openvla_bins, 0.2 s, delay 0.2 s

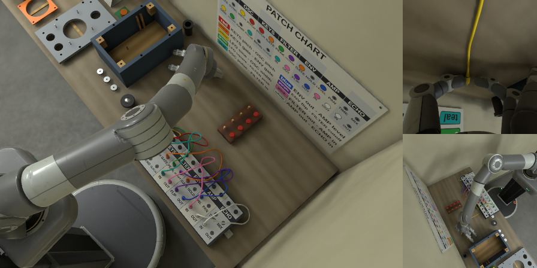R 7 -251 1322, 6 -8 100, -95 -31 3, 16, tips 0 -21 158, 30 125 157, 0 19 160, -30 124 158. Base. Camera 1184, -2 -32 -95

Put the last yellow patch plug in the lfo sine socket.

128 128 129 128 128 128 27 128 128 128 128 128 128 128 128 128 128 128 128 128 128 128
